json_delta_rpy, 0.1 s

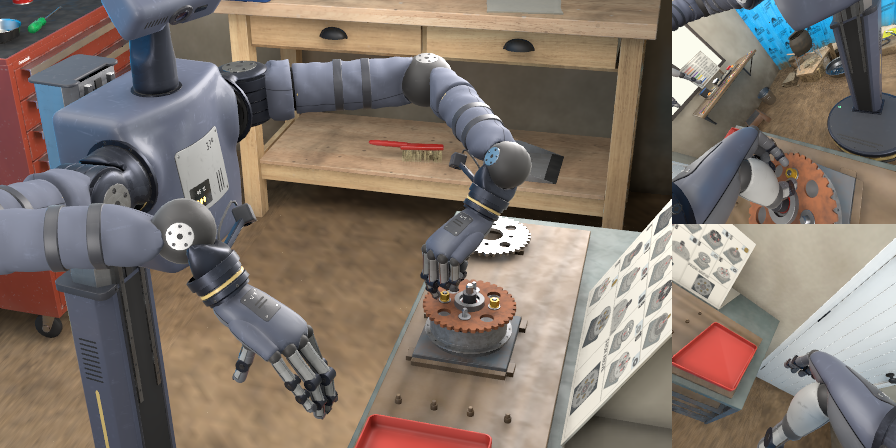R 468 -396 1106, 0 0 -100, 100 0 0, 96, tips 15 -12 123, 21 106 124, 4 106 125, -13 107 122, -28 104 102. L 507 74 973, 0 0 -100, 57 82 0, 9, tips 15 -30 124, 15 -64 125, 6 -43 74, -10 -40 66, -22 -39 60. Base. Camera 939 -1207 1826, -38 79 -48, 91 42 -4

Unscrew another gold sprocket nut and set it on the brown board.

{"left": {"position": {"x": 0.1, "y": -0.2, "z": -2.3}, "grip": 0.05, "thumb": {"thumb_x": -1.1, "thumb_y": -5.2, "thumb_z": 0.0}, "index": {"index_x": 0.1, "index_y": 4.7, "index_z": 0.1}}}
